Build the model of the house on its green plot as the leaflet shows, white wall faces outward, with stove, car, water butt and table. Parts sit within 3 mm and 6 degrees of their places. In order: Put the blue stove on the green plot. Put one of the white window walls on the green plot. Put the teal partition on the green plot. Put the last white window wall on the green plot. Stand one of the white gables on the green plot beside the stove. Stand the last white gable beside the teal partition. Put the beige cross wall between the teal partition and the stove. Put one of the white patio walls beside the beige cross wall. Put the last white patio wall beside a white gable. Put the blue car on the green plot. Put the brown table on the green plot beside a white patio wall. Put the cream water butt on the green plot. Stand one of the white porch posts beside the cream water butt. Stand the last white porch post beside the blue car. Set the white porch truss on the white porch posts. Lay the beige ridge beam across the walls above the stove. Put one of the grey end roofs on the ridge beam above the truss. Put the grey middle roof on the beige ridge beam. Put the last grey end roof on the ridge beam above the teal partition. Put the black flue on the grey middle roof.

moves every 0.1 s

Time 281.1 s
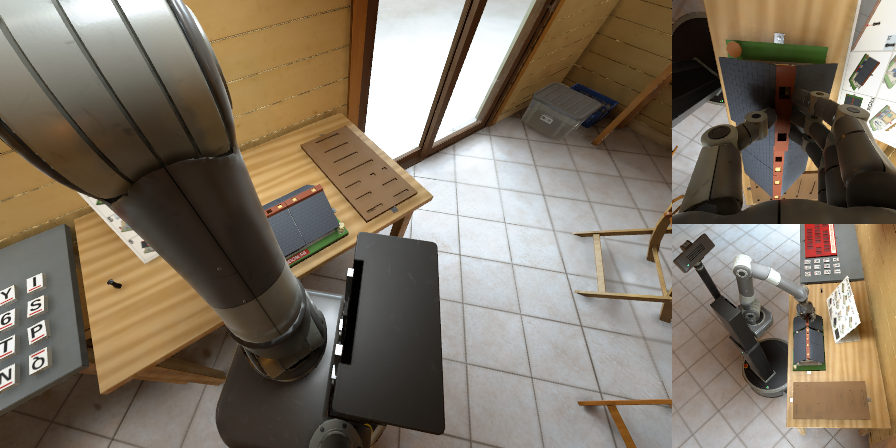C557 R427660351496600507445492583015t500479675i530518678m500517679r470518678e471525284 E420557

R500503499
hold
hold
hold
R500503500
R500506500499500500500
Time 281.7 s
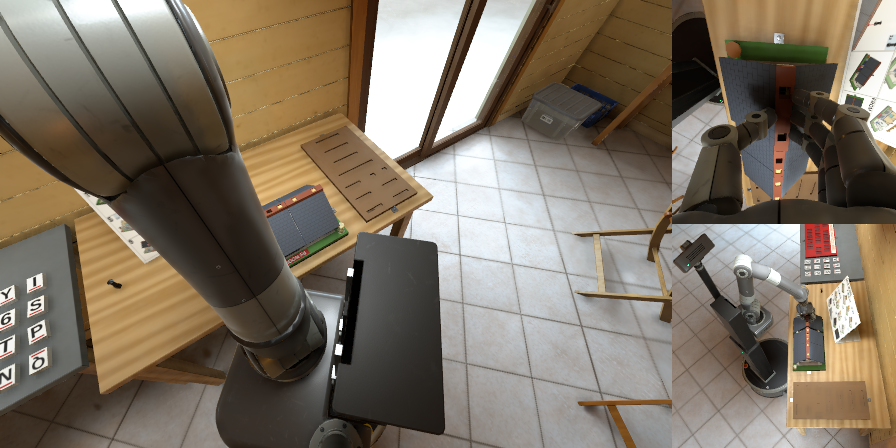C557 R427661351496600507445491583015t500479675i530518678m500517679r470518678e470525285 E420557

R500507500
R500506501t500525488i500486494m500483493
R500507500
R500508500
R500507500
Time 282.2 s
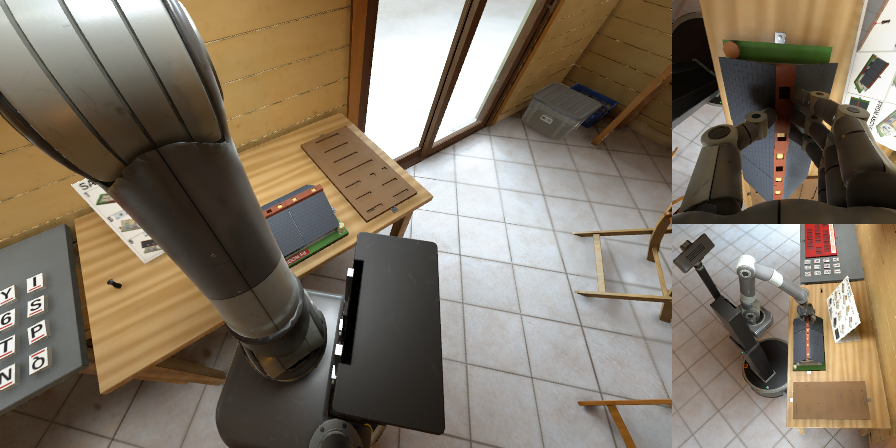C557 R427665351496600506445492583015t500479675i530518678m500517678r470518678e468526288 E420557

R500505500
R500503500
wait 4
Rt500516494i500492497m500489496r500491497
R500500500t500503499i500498499m500498499r500498499
Rt500499500i500501500m500501500r500501500
R500499500t500498500i500502500m500502500r500503500
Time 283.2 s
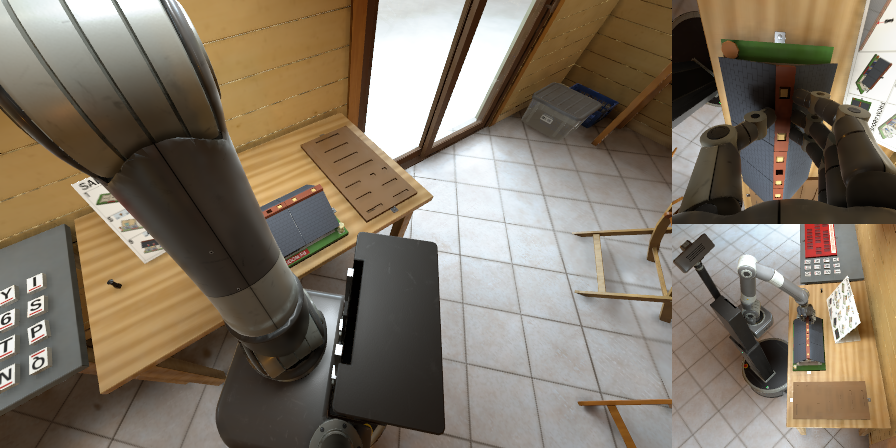C557 R427666351496600506445492583017t500477675i530519678m500518679r470518678e468526289 E420557

R500493500t500497500i500503500m500503500r500504500
R500487500t500494500i500507500m500508500r500508500
R500485500t500491500i500508500m500510499r500508500
R501487499t500495500m500507499
R500492500
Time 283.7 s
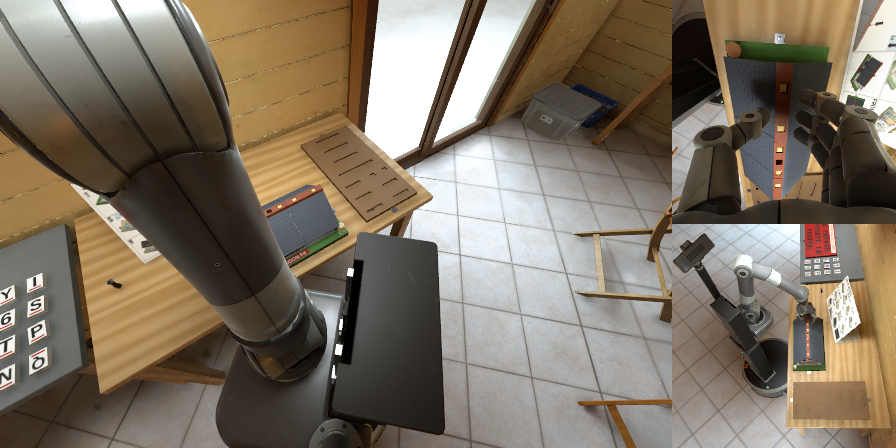C557 R427661351495600507445492583033t500470676i530526678m500527678r470527678e471525285 E420557

Rm500501500
hold
hold
R493496498500501500500t500496500i500505500m500504500r500505500
R483492495t500489500i500511500m500511500r500511500
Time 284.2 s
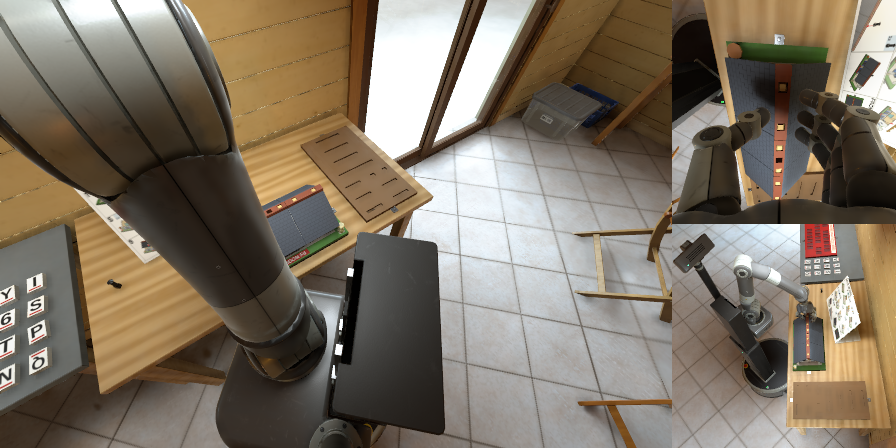C557 R425659350495600506446492584037t500469676i530529678m500529678r470529678e471525284 E420557

R467492490501502500500i500511500
R452494486501504500500
R443496484501505500500
R440498483501505500500
R440499482500505501500
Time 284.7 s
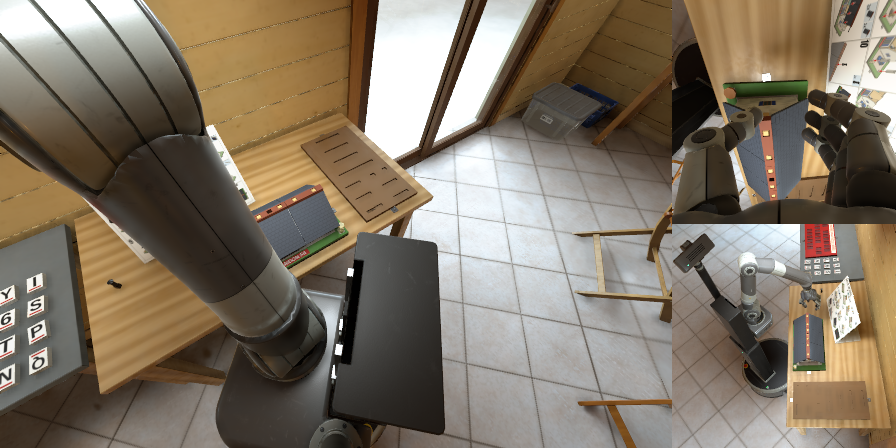C557 R399656343497600508452491587057t500459676i530540678m500539678r470539678e462527288 E420557

R439499482501504501500e474508515
R440499483501504501500
R440500483501505502500
R440503482501505502500
R441507483501505501500
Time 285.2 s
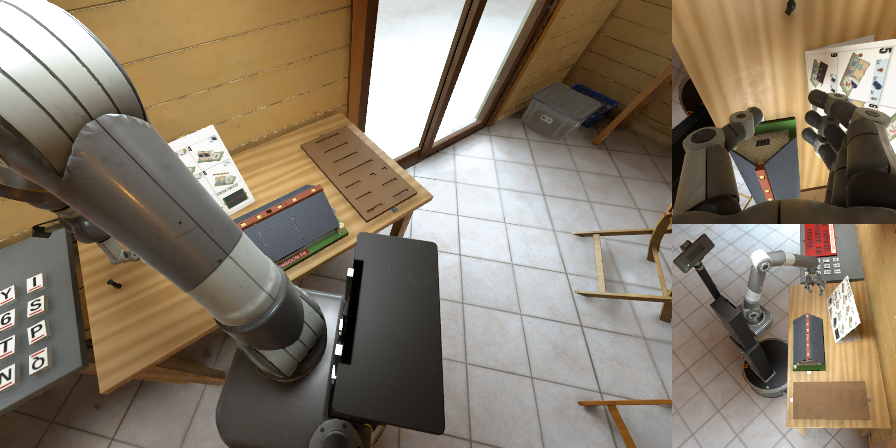C557 R368656334497599510460489591058t500458676i530540678m500540678r470539678e444534295 E420557

R442513484501504501500
R443519484501504502500
R448529485501504502500
R456539488501503502500
R469548492501502502500
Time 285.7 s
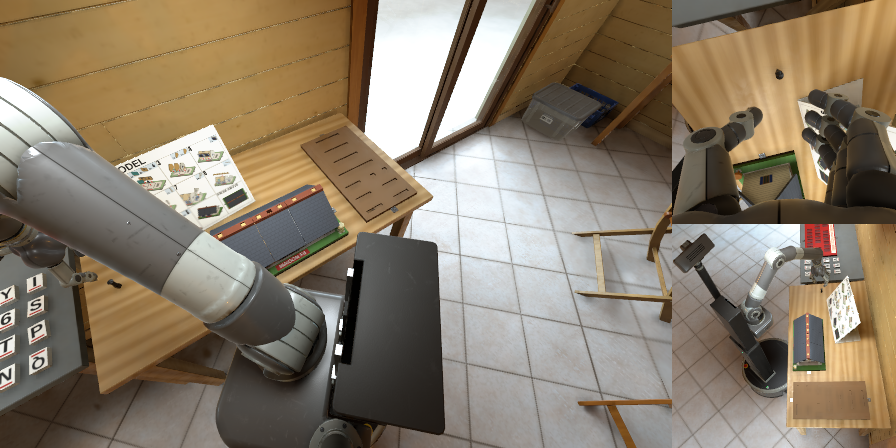C557 R335670325497599512469488594058t500458676i530540678m500540678r470539678e419549298 E420557

R481551495501501501500
R491541498
R498528500500500502500e491512506
R502515501
R502508502
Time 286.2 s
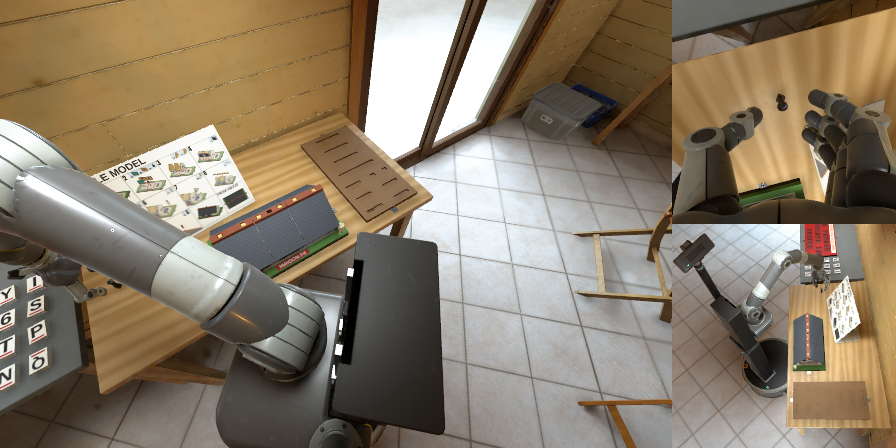C557 R330689323497599512470487595058t500458676i530540678m500540678r470539678e409560300 E420557

R500503501
hold
hold
hold
hold
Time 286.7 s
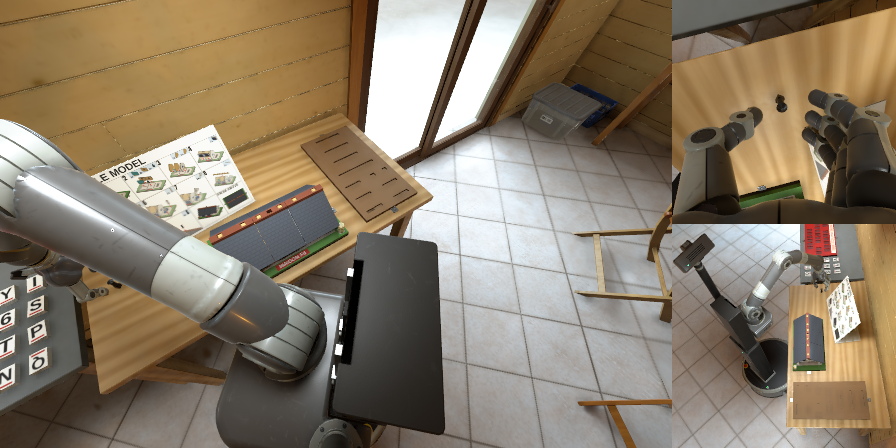C557 R330690324496599512470487594058t500458676i530540678m500540678r470539678e409560300 E420557

R500508500t500508500i500492500m500492500r500491500
R499517500t500512500i500488500m500488500r500488500
R499520500t500512500i500488500m500488500r500488500
R500518500t500512500i500488500m500488500r500488500
R500511500t500512500i500488500m500488500r500488500
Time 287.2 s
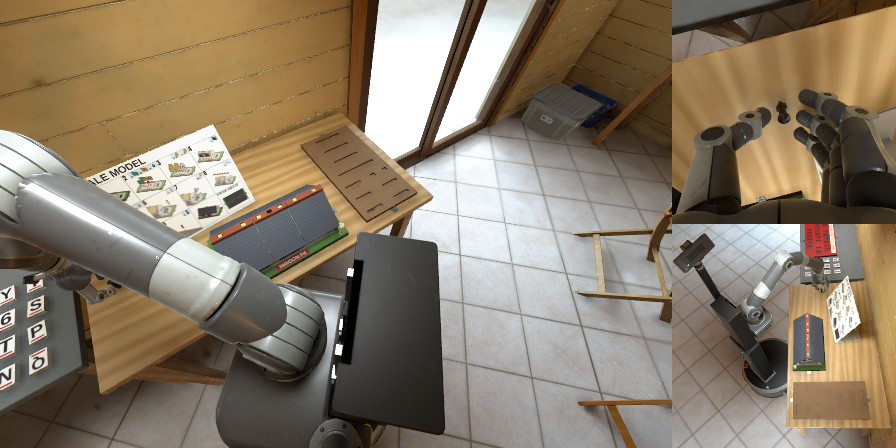C557 R330699324496599512470487594030t500472676i530525678m500525678r470525678e405564301 E420557

R500506500t500512500i500488500m500488500r500488500
R500502500t500511500i500489500m500490500r500494500
Rt500505500i500495500m500495500r500494500
Rt500505500i500496500m500496500
Rt500502499i500499499m500498499r500498499
